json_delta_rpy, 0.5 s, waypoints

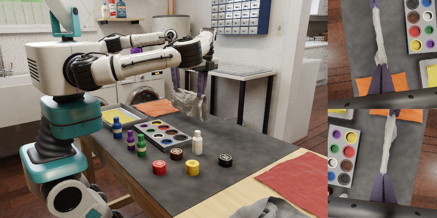R 552 -231 162, -1 11 -99, 100 -5 -2, 2. L 566 -49 162, -3 -19 -98, -100 5 2, 2. Base. Camera -216 -977 448, 57 76 -31, 79 -61 -3

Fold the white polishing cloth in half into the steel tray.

{"right": {"position": {"x": -26.5, "y": 30.1, "z": 24.7}, "rotation": {"roll": 0.0, "pitch": 1.9, "yaw": 0.0}, "grip": 0.04}, "left": {"position": {"x": -28.3, "y": 32.3, "z": 25.3}, "rotation": {"roll": 0.9, "pitch": 1.6, "yaw": 0.0}, "grip": 0.04}, "base": {"forward": 0.3, "left": -0.1, "turn_left": 0.0}}
